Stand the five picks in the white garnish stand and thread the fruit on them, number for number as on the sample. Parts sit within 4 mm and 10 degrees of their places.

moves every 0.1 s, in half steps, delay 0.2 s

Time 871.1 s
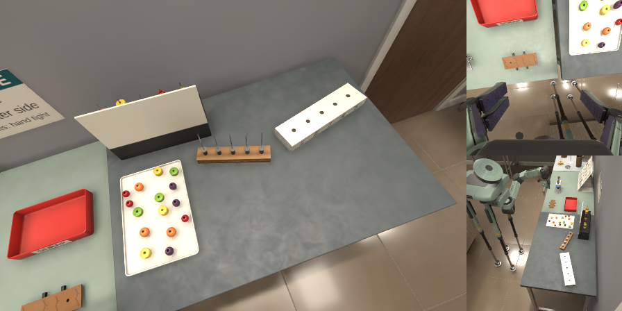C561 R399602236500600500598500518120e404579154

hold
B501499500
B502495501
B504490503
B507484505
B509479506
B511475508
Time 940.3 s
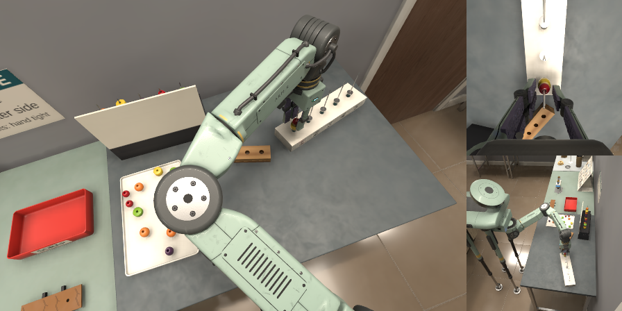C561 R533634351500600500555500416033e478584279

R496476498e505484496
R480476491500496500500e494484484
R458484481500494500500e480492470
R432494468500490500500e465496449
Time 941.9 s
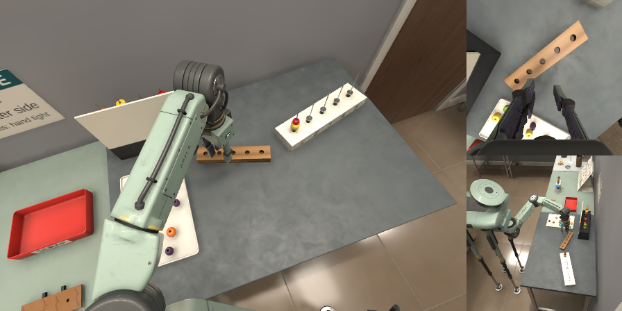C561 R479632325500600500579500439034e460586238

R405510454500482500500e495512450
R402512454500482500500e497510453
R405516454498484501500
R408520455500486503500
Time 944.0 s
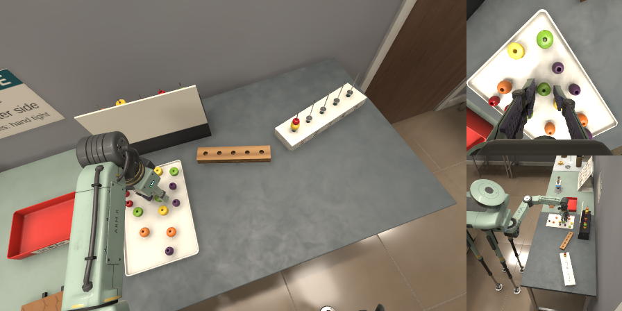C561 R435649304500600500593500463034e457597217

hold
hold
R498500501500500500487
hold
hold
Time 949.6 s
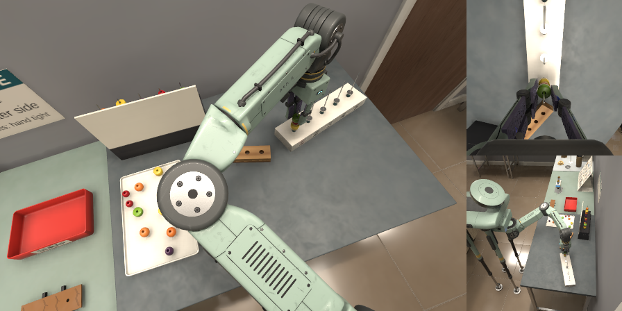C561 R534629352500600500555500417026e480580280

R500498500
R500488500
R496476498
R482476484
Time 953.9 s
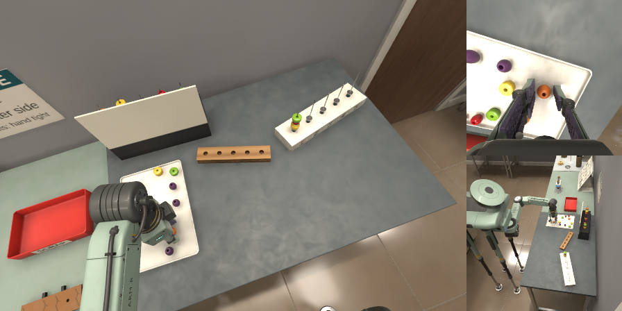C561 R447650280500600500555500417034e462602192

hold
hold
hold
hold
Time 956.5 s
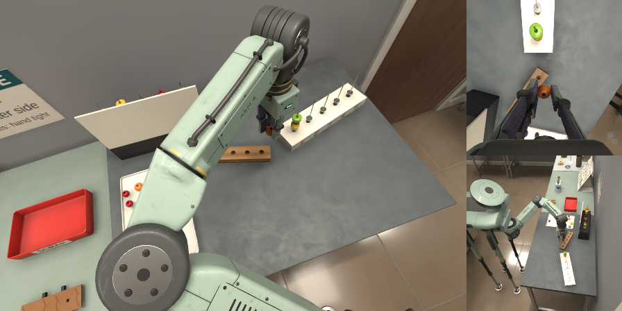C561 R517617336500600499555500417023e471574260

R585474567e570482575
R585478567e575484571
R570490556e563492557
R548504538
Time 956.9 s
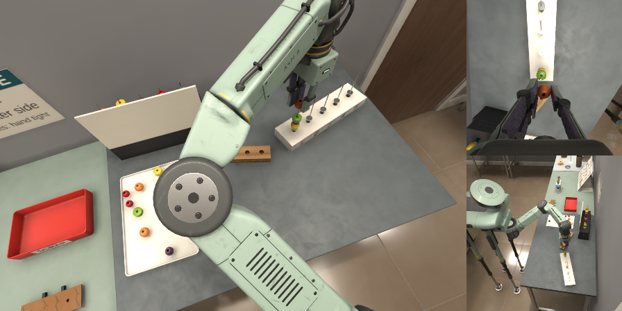C561 R535611351500600499555499417023e485572280

R522508520
R506506508
R500502503
hold
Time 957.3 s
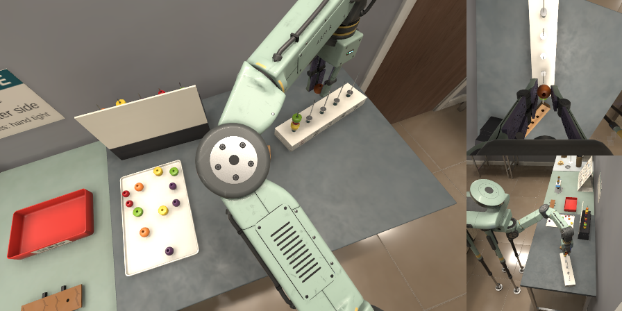C561 R546611359500600499555499417023e495572289

hold
hold
R499512498
R497524497
R495536497
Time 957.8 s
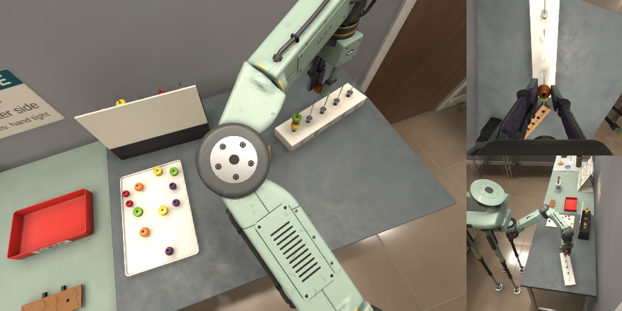C561 R546611360500600500555500417023e495572289

R496542498
R499548498e487516497
R500552500e489516499
R500558500e487522500
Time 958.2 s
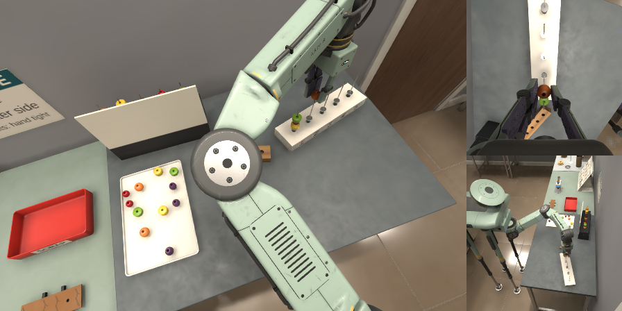C561 R546618359500600500555500417023e492575289

R500564500e487526503
R500556500
R500546500
R500532500
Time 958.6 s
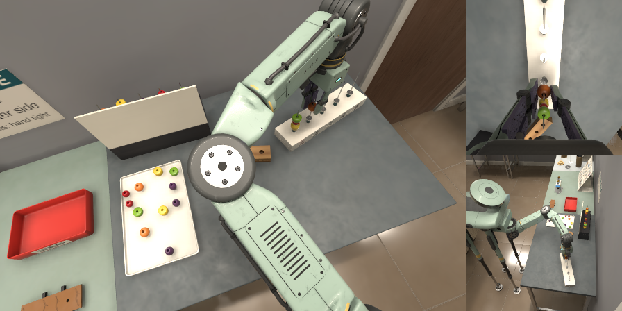C561 R546630359500600500555500417023e490579289

R500520500
R500510500
hold
hold
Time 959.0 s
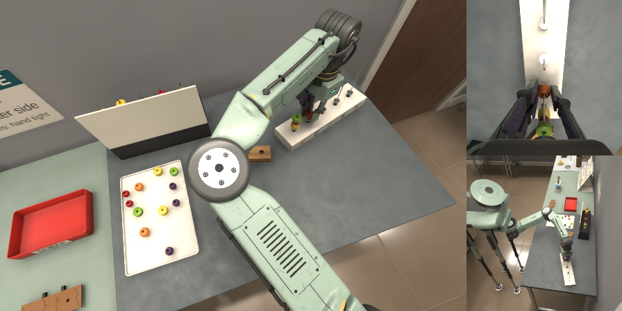C561 R546637359500600500555500417023e488583290

hold
R500500500500500500511
hold
hold
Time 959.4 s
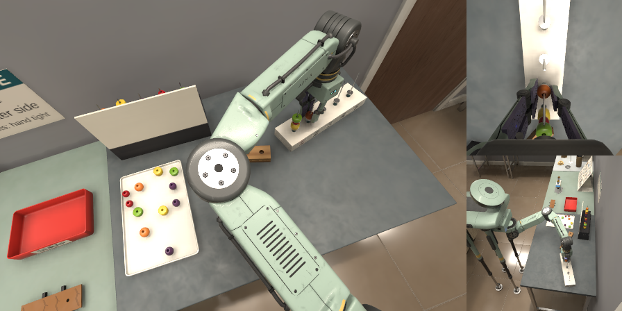C561 R546638359500600500555500417023e488584290

hold
R500490500
R500474500
R493450495
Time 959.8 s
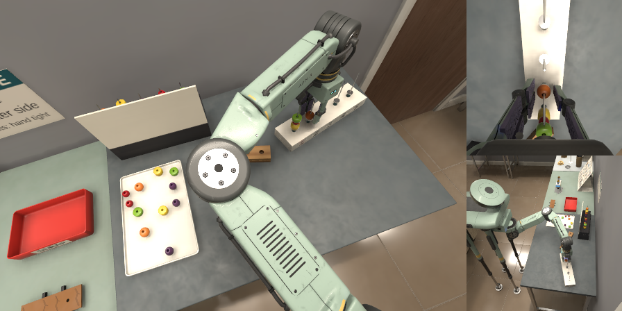C561 R546638359500600500555500417034e488584290

R478430487e495466478
R454432473e478462458
R429458455e454478439
R410490445e437498428
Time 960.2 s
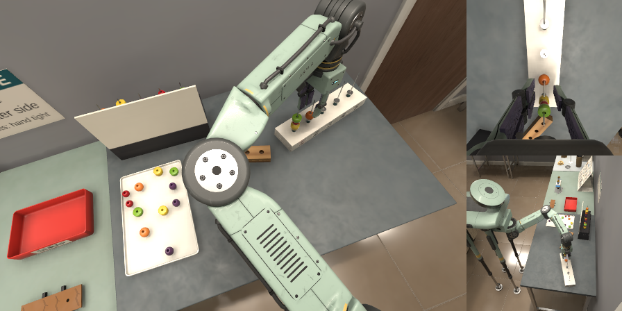C561 R543626357500600500555500417034e488580288

R402508441e433510420
R400514440e437514418
R400518440e442518415
R404518442e449518417
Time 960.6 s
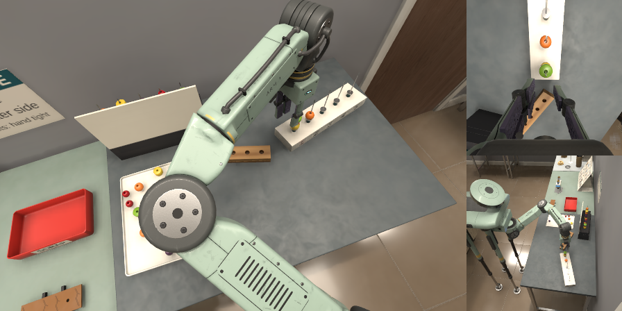C561 R524624346500600500555500417034e477577274

R403520440e455520415
R402518441e461520413
R400518440e467522413
R400516440e472524417
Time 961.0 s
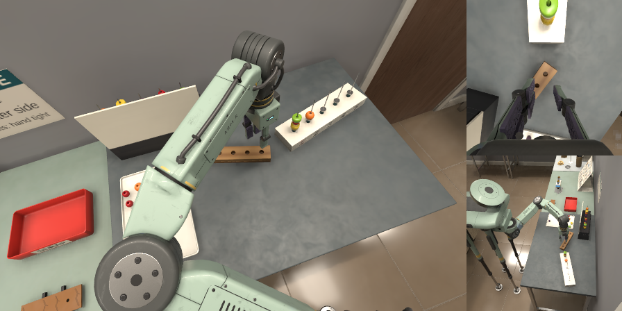C561 R504628333500600500555500417034e466581255

R403516440e478522417
R404518442e483522420
R402518441e487522422
R400518440e491524424
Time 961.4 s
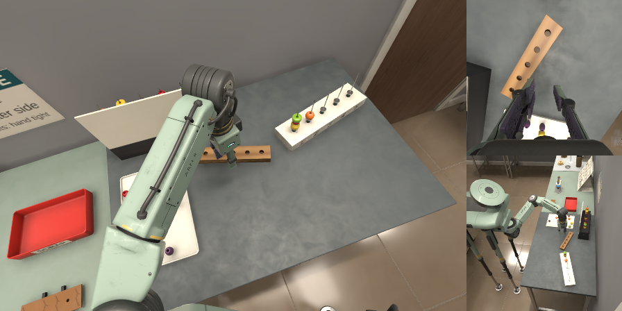C561 R483632321500600500555500417034e459586237

R403516440e495524429
R407518442e499520436
R407520445e501518442
R423522455e501520455
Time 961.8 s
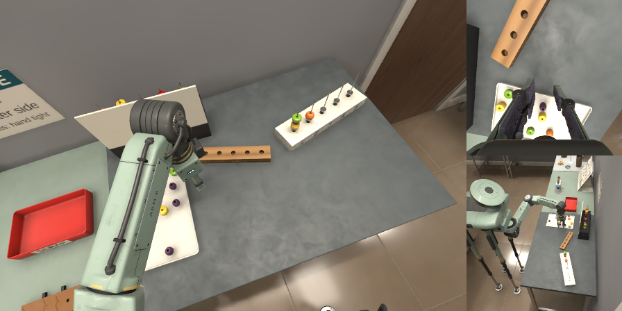C561 R463635308500600500555500417034e457591221

R448524468e501516470
R474518485
hold
hold
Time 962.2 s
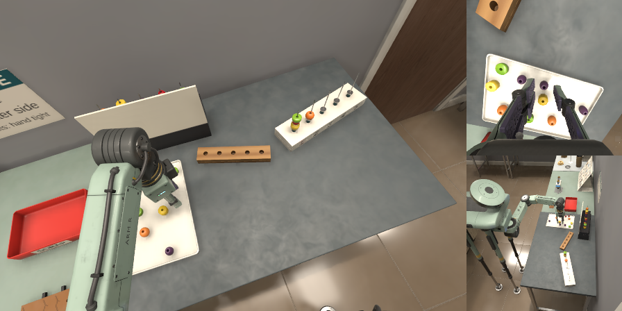C561 R449640300500600500555500417034e458596212

hold
hold
hold
R500510500
R500522500
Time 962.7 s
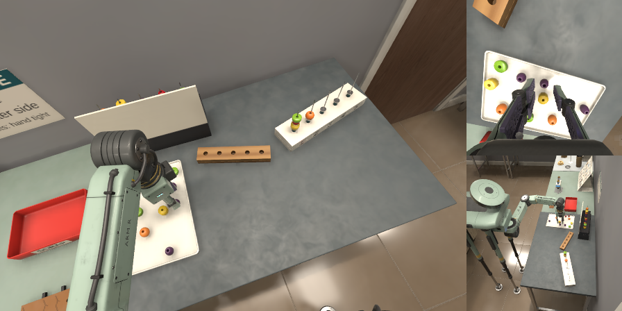C561 R448640300500600500555500417034e458596211

R500534500
R500538500
R500532500
R502524499
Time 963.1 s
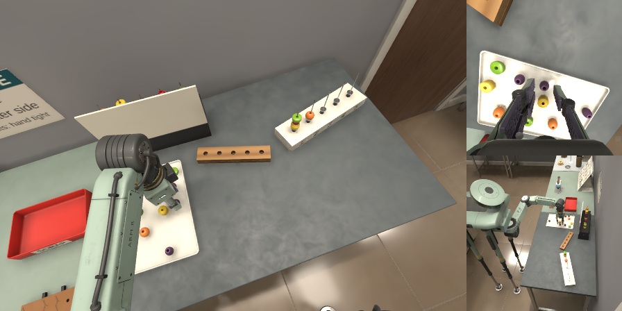C561 R448644300500600500555500417034e457598211

R500512500
hold
hold
hold
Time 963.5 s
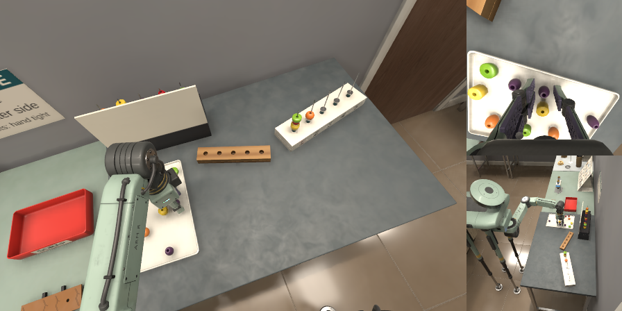C561 R448650300500600500555500417034e457601211

R500500500500500500482
hold
hold
hold
hold
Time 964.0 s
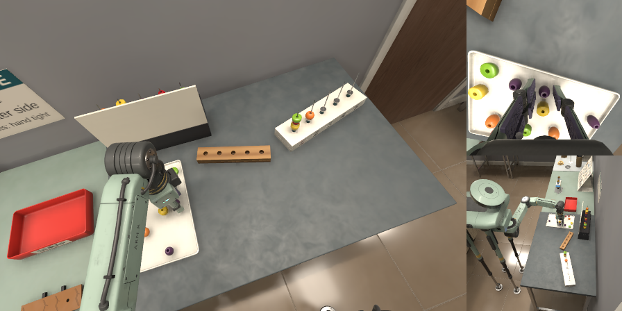C561 R448650300500600500555500417029e457601211

hold
R501494502
R501480502e501486502
R515470508e502476506
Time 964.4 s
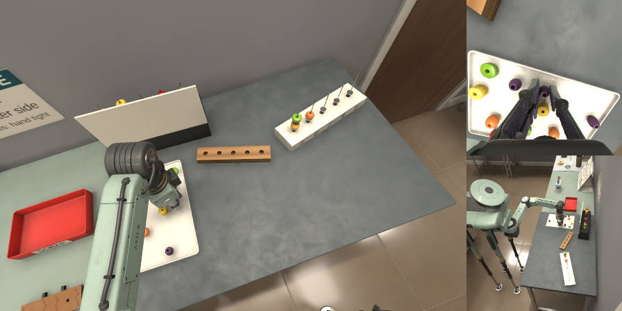C561 R448650300500600500555500417018e457601211

R536464522e501474520
R563464538e499474537
R581460550e500470550
R590460555e500472560
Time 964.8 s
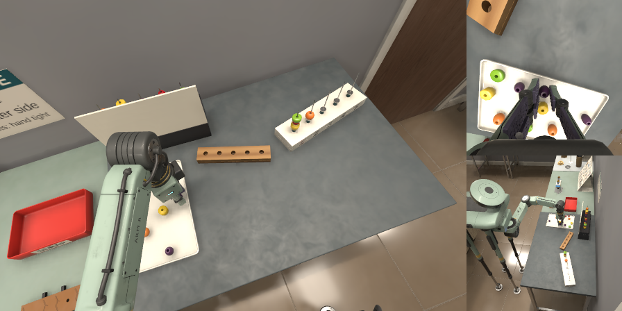C561 R453643303500600500555500417018e457597213

R591460557e503474566
R594460557e506472570
R593462555e512468571
R591462557e516466572
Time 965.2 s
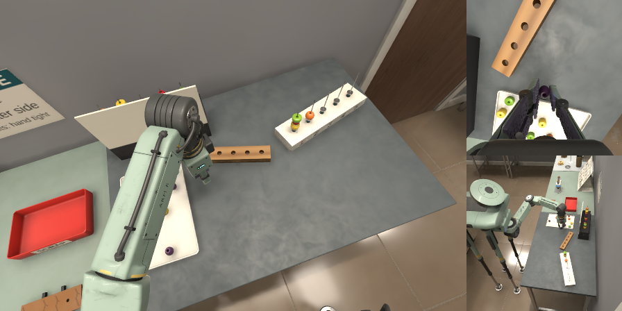C561 R472635314500600500555500417018e457591225

R594462560e521466579
R593464558e524470579
R594464557e531470581
R591464557e536470577
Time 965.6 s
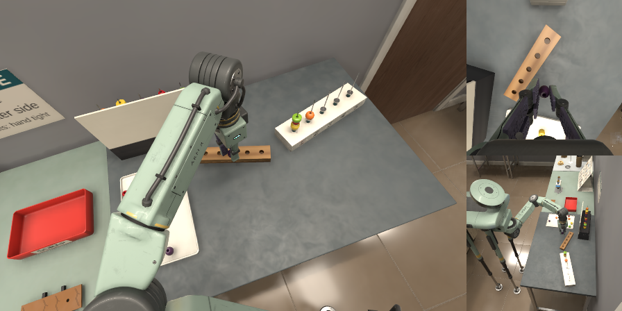C561 R492627326500600499555500417018e461584241

R594464557e542468579
R591466557
R594464557
R594466557e558476576
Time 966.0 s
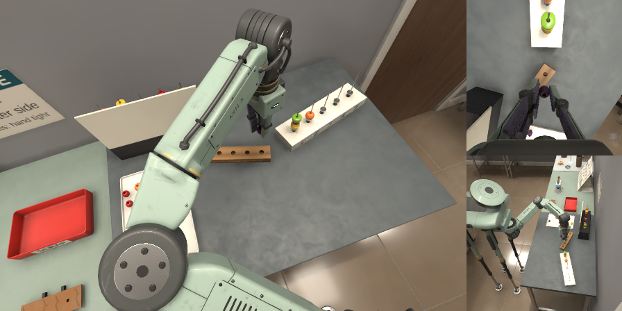C561 R511619338500600499555500417018e468577258

R594468557e563476572
R596470558e569480573
R594476557e572488570
R575488547e560494554
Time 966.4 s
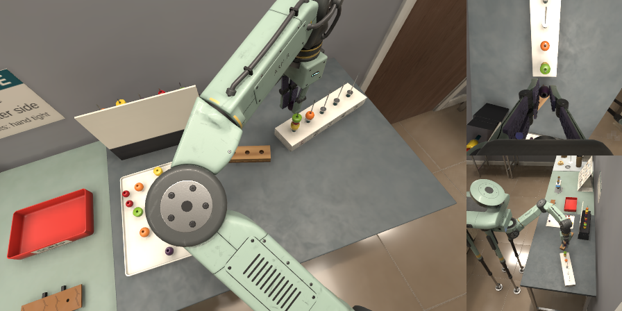C561 R531612350500600499555499417018e481572275

R551502533e539500535
R525510518
R508508506
hold
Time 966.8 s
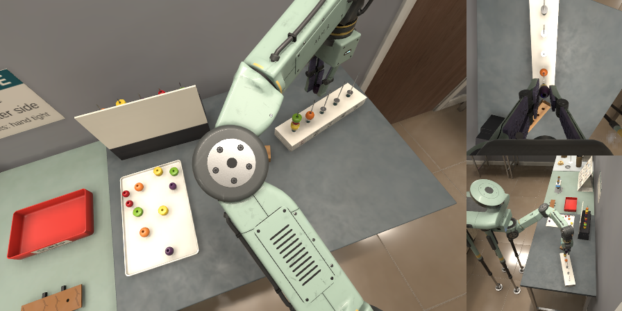C561 R545610359500600499555500417018e494571287

hold
hold
R500500500
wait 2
R500514500
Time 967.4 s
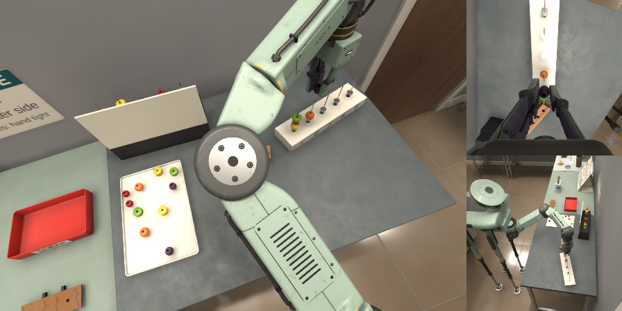C561 R546611359500600500555500417018e494571288

R500528500
R500538500
R500542500
R500550500e487518500
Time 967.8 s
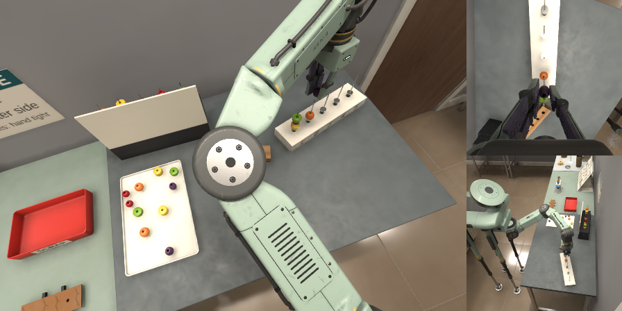C561 R546615359500600500555500417018e493572288

R500554500e487518500
R500552500e487520500
R500548500e488524502
R500534500e493516501
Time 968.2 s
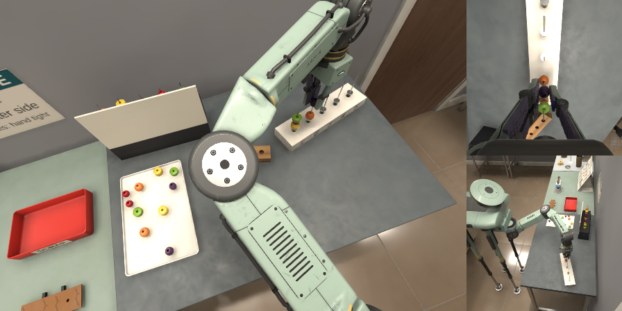C561 R546625359500600500555500417018e491576289

R500524500e494510499
R500512500
hold
hold
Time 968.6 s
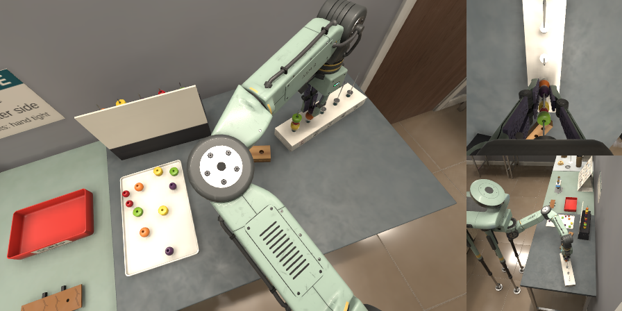C561 R546632359500600500555500417018e490580289

R500500500500502500516
hold
hold
hold
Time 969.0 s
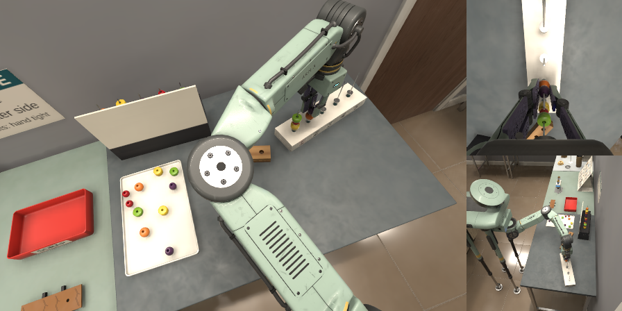C561 R546632359500600500555500416022e489580289

hold
hold
R500496500
R500484500
R499466498
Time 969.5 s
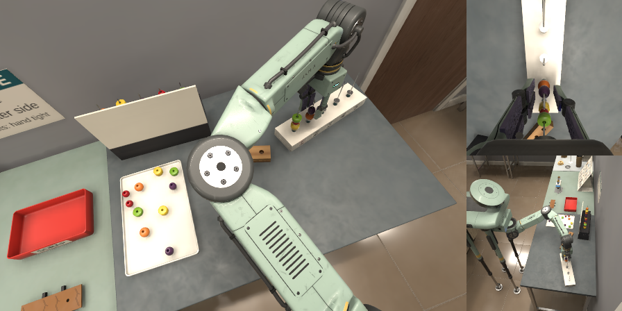C561 R546632359500600500554500416034e489580289

R488442495500504500500
R471428487500510500500e495466475
R443444475500514500500
R420472463500514500500
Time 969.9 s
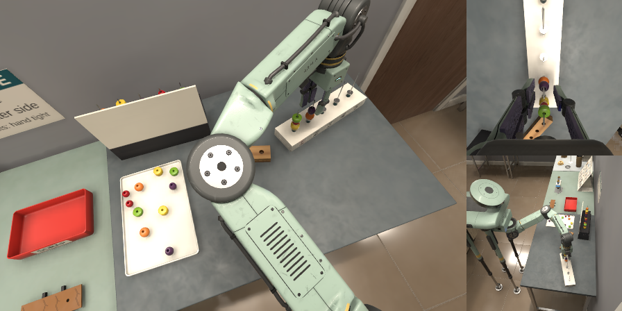C561 R545625359500600500554500416034e490578288

R403498456500516500500e436510436
R400512455500520500500e438516432
R400518455498520501500e444520432
R399518454498520501500e446524433
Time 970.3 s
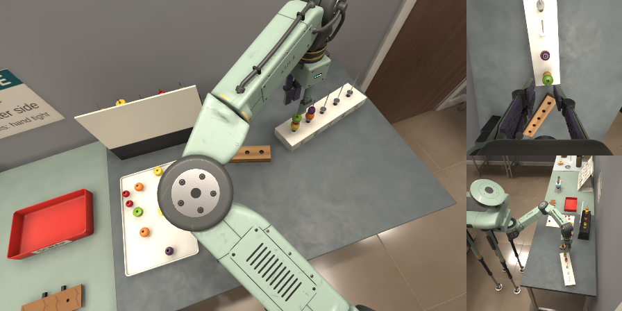C561 R529618352500600501544500410034e481576278

R399518454498522501500e451524432
R402518454498522501500e456526432
R402520454497522500500e462526433
R400518455499524498500e465528433
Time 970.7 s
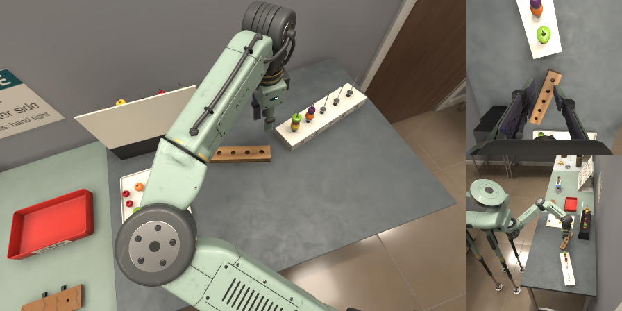C561 R508621342500600501530501405034e469580263

R399518454500524500500e470528436
R399518454498524501500e476522434
R402518454498524501500e486498433
R399518454500524500500e489496434
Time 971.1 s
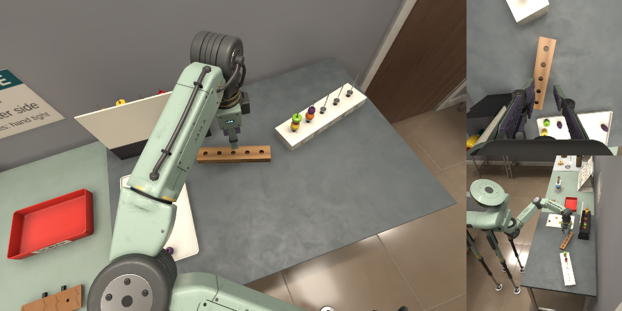C561 R487625333501600500513500401034e462586248

R400516455501524502500e490508441
R400518455501522502500e489520449
R400518455498522501500e491522455
R402518454498522501500e492522460
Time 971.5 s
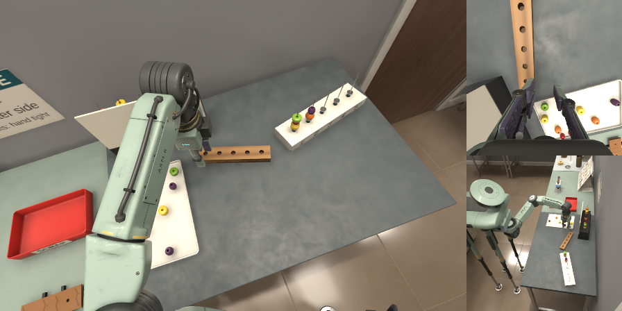C561 R467629323500600500496500400034e459588235

R402518454498522501500e495520465
R399518454500520500500e499502464
R399518454501518502500e503488469
R400516455500518503500e502494477
